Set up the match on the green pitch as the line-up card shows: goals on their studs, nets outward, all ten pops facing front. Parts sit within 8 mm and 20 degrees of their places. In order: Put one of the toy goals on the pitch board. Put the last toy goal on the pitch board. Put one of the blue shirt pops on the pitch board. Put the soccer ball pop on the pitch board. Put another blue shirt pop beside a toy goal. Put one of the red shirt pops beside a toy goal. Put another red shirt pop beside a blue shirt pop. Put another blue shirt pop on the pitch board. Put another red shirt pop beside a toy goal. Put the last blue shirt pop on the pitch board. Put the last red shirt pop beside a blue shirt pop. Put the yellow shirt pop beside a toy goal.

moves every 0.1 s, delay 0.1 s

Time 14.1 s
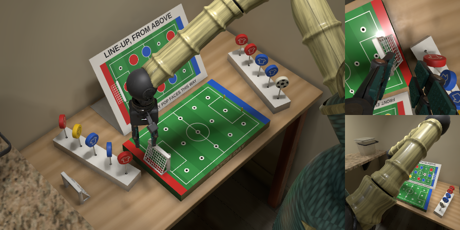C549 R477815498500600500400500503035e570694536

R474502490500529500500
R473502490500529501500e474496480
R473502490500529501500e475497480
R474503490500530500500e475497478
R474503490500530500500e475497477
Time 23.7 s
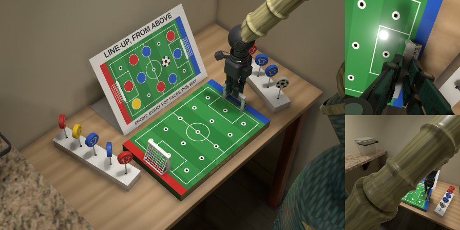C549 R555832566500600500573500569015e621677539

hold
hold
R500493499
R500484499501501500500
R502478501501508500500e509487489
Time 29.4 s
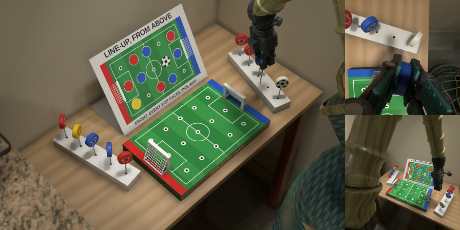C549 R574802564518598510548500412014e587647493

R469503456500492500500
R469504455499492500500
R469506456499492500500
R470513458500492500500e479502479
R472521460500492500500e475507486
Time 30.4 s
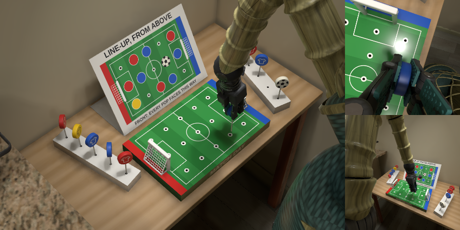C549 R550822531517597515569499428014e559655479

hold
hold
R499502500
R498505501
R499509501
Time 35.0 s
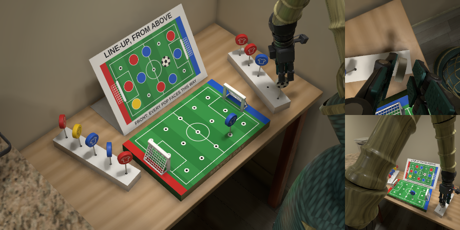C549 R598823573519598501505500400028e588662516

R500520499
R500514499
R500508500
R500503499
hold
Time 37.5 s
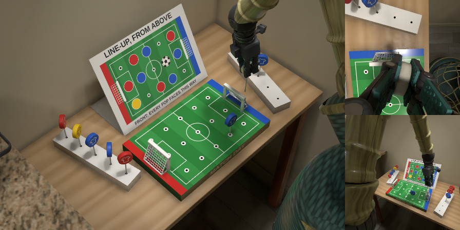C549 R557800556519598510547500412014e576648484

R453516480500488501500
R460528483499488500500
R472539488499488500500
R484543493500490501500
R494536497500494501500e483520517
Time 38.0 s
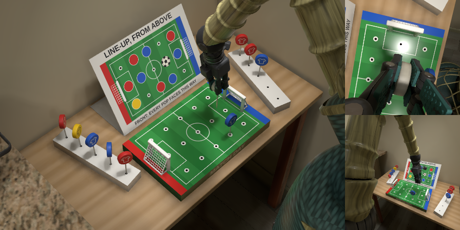C549 R537814547517598514566499425014e559657486

R498524499500497501500e491514514
R500512500
hold
hold
R500500499
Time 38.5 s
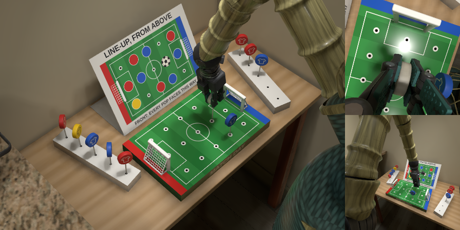C549 R535823547516598515569500428014e557661489

hold
hold
R500502500
R500506500
R500510500
R500512500
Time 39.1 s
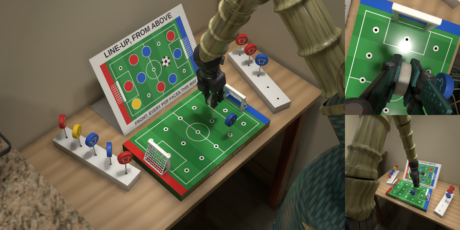C549 R536825547516598515569500428014e555663490

R500514500
R500515499
R500511500
R500505500
R500501499
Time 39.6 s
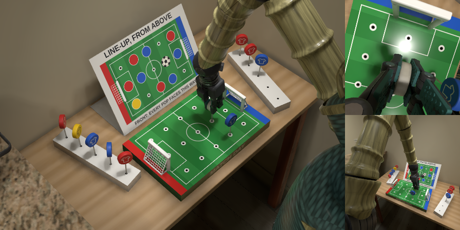C549 R535832547516598514569500428014e551667493

hold
hold
hold
R500500500500500500521
hold
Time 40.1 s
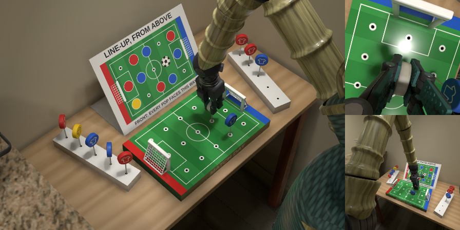C549 R535832547515598515569500428020e551667493

hold
hold
R500494499
R500485499
R502474501500502500500
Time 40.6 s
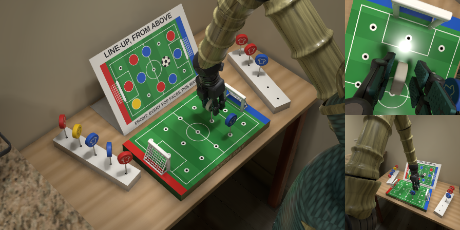C549 R535829547515598515569500428035e553665491

R504464505500505500500
R512466514500509500500e526480498
R524477527500514500500
R532490537499517500500
R533498540499518500500
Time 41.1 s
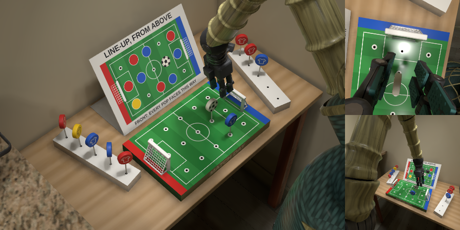C549 R545815558517598511553500415035e565658494

R533500539500518500500e514507526
R533501538501518500500e514509526
R533502538501517500500e513510526
R533502539500517500500
R533502539500518500500
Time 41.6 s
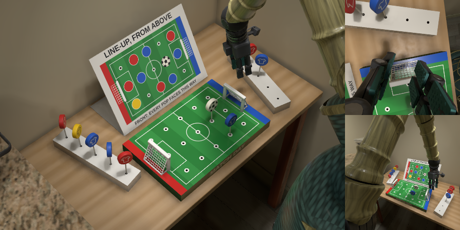C549 R564816579519598503521499402035e574662509

R533502538501518500500
R532502536501517500500e513513523
R530502533501516500500e514513523
R525501528501513500500e511512519
R517500520500509500500
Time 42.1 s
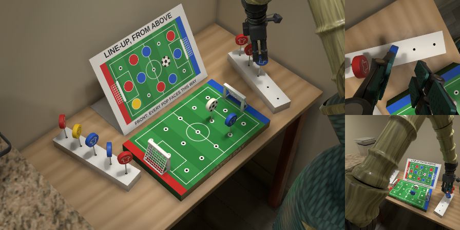C549 R581817598519598498490500401035e581669521

R509500511500505500500
R504499504501502499500
hold
hold
hold
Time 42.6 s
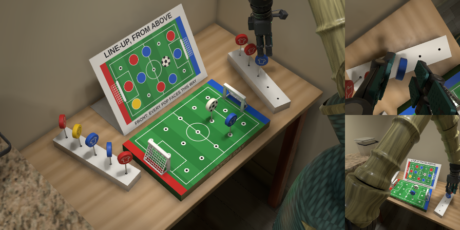C549 R583817602519598497485500401035e582671523

R497505499500499500493
R495512498
R495518498500499500500
R496522499
R498523499
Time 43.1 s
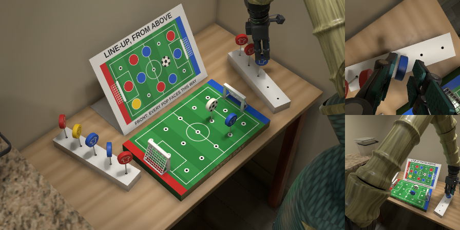C549 R581825601519598497487500401028e579676526

R499520499
R500515499
R500508500
R500503499
hold
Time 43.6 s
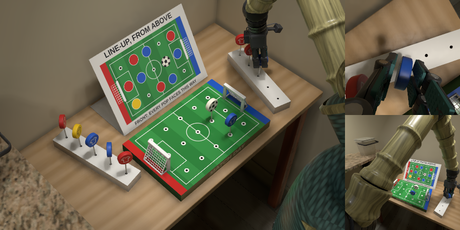C549 R581832601519598497486500401028e577680529

R500500499
R500500500500500500483
hold
R500499499
hold
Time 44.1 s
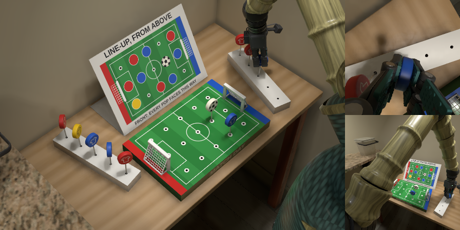C549 R581832601519598497486500401014e577680529

R500497499e504498500
R500489500e506492497
R500478499500499500500
R497465496500496500500
R493457491500493500500
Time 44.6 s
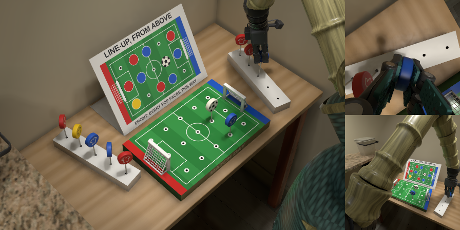C549 R581823601519598498489500401014e580674525

R484460479500488499500
R476468469500484499500e497471465
R471475463500482499500e496474465
R470478461499482499500e495477465
R469481460499482499500e494479465
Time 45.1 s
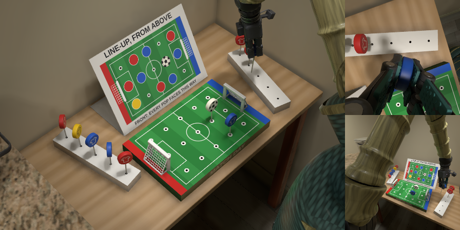C549 R568806584520598504519500402014e578659506

R468483459500482500500e495481466
R468487459500482500500e495483468
R469494459499482499500e493488473
R472512464499482499500e487498485
R477529471500483500500e482508498
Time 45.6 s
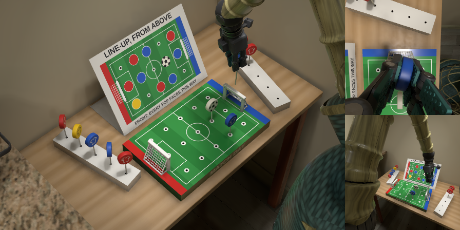C549 R551803562519598511552500414014e573652490

R485541483500483500500
R494543492500485500500
R498534497500491501500
R500523499500496501500
R501511500
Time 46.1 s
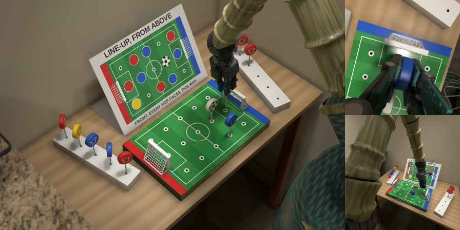C549 R547822558516597515569500428014e563661496

R500503500
hold
hold
R501502500
R501505500
R500509499
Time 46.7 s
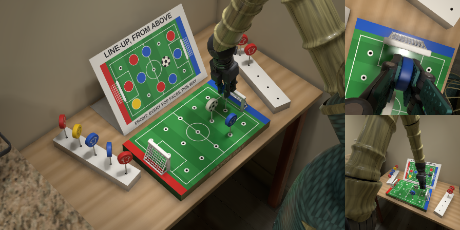C549 R547824558516598515569500428014e562662497

R500512499
R500514500
R500515500
R500511500
R500505499
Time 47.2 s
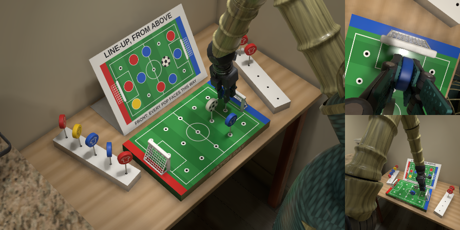C549 R547831558516598515569500428014e557667500

R500501499
hold
hold
R500500500500500500521
hold
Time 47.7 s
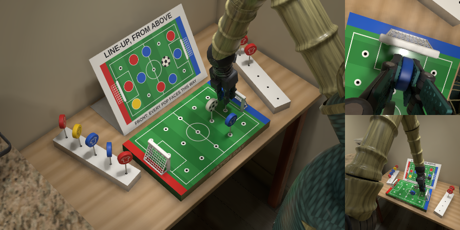C549 R547832558516598515569500428015e557667500

hold
hold
R500498500
R500489500
R500479500e515485494
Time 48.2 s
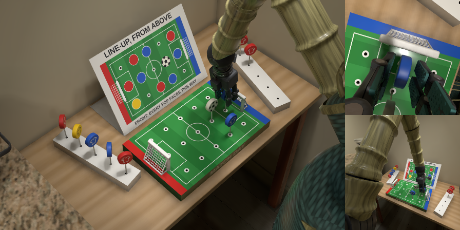C549 R547830558516598515569500428035e558666499

R502468504500502500500
R506462512500504500500
R513471527499506500500
R519485541499508500500
R522497549499509500500e522508530
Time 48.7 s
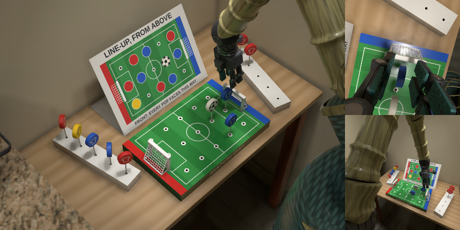C549 R552815569517598513562500422035e571659501

R522501549500508501500
R522502547500508501500
R522501547500509500500
R522502548500509500500e515517529
R522503548501508500500e516518529
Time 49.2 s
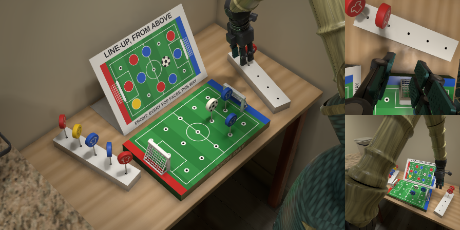C549 R565816596517598509548499412035e582667519

R521503545501508500500
R519502540501507501500
R514501530501505501500
R510500519501504500500
R504500509
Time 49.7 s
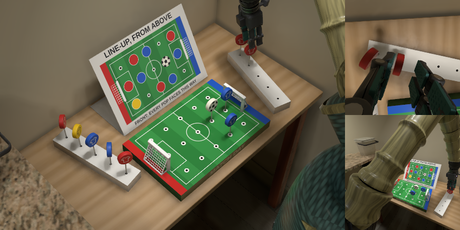C549 R574817615517598507537500407035e588675530

hold
hold
R500499499500500500500
hold
R500500500500500500493
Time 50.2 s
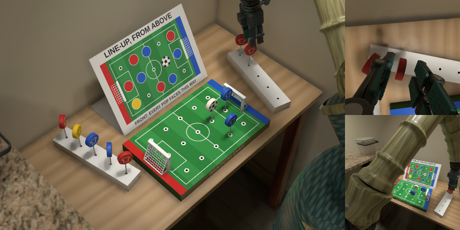C549 R575817616518598507537500407035e588675530

R499505499500499500500
R499511498
R500518498500498500500
R500522499
R500522499e497513509
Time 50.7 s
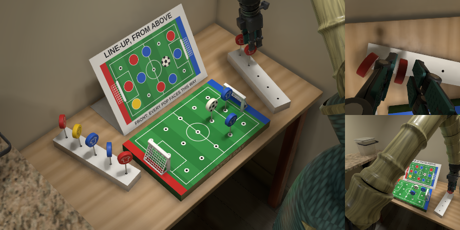C549 R575825616518598507539500408028e586679533

R499520499e498512508
R499514499e498508506
R500508499e498505504
R500503499e500502501
Re501501500
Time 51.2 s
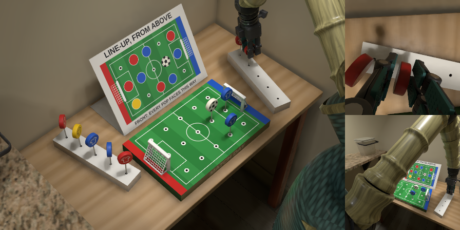C549 R574832615518598507539500408028e585684536

hold
R500499499500500500483
hold
hold
hold
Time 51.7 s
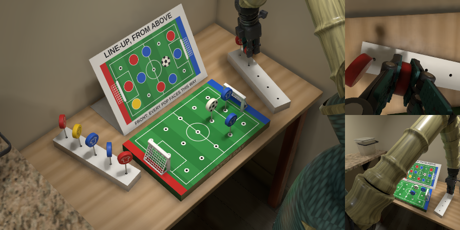C549 R574832615517598507539500408014e585684536

R500498500
R500489500
R499478499
R496466495500498500500
R491460490500496500500
R480467479500494500500e500474477
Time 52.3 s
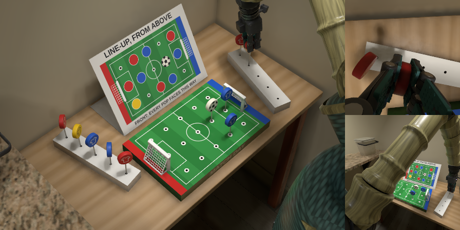C549 R573821614517598508541500409014e587675529

R469479468500493500500e492479477
R463490463499492500500
R462495462499491500500
R462497461499491501500
R463498461499492501500e485490480
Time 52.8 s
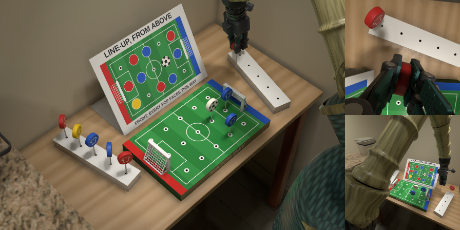C549 R555813596515598510554500416014e579666516

R463500462499492501500e485493482
R463504463499491501500e484496484
R467512467499492501500e483501489
R474519473499493501500e482507496
R486522485e487510503
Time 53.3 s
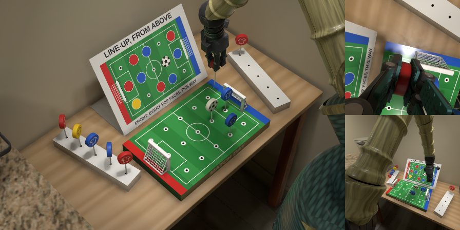C549 R536816577512599511567500426014e569665508

R495519495500498500500e492511507
R500511500e498506506
Re500502503
hold
hold
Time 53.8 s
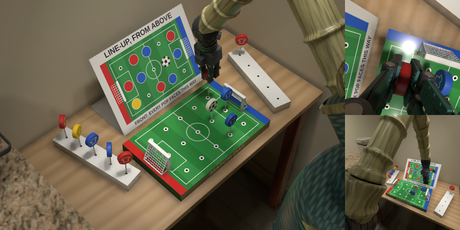C549 R534823575512599511569500428014e567668510

R499501499
R499504499
R499509499
R500512500
R500515500
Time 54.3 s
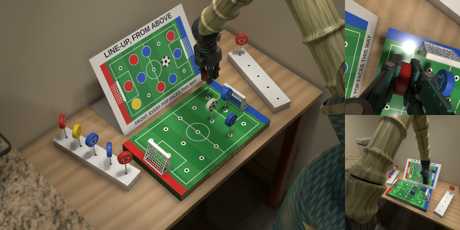C549 R533826574512599511569500428014e565670511

R500515500
R500510499
R500504499500500501500
R500501499
hold
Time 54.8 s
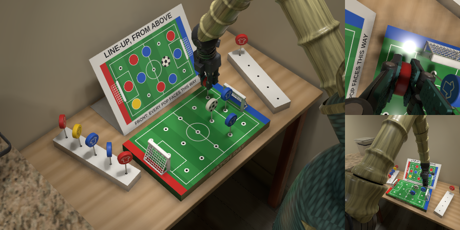C549 R533831574511599511569500428014e563673513

hold
R500500499500500500521
hold
hold
hold
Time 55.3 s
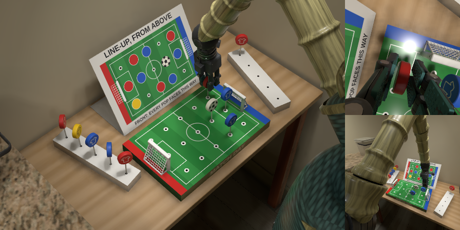C549 R533831574511599511569500428034e563673513

R500494500
R500485500
R501473502500502500500
R504463507500505499500
R512465518500509499500
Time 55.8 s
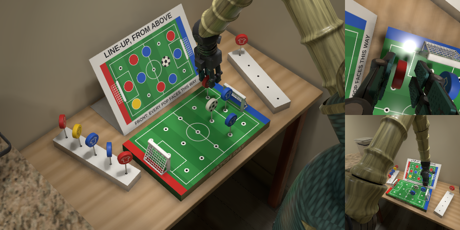C549 R534823575511599511567500426035e567667510

R521479533500513499500e517497509
R526492544500515499500e514508519
R528500547500516499500e510514523
R527502545501516499500e508516523
R527502544501515499500
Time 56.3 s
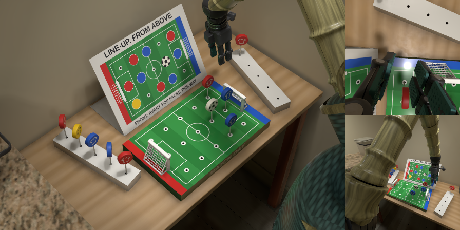C549 R546815595515599507546499411035e574671519

R528502545501515499500
R528504545501516499500
R527504544501515499500
R525503540501514499500e509521523
R521501533501512499500
